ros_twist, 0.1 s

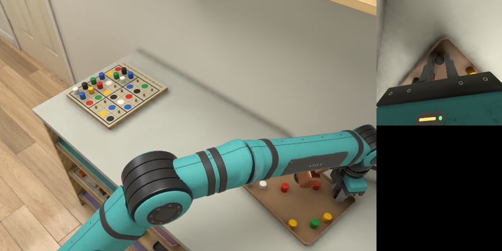R 1004 -122 23, 0 0 -100, -40 -91 0, 26. Camera 364 -394 886, 31 61 -73, 89 -45 0

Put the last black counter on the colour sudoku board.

twist: {linear: {x: 0.000, y: 0.000, z: 0.000}, angular: {x: 0.00, y: 0.00, z: 0.00}}
gripper: {position: 0.012}
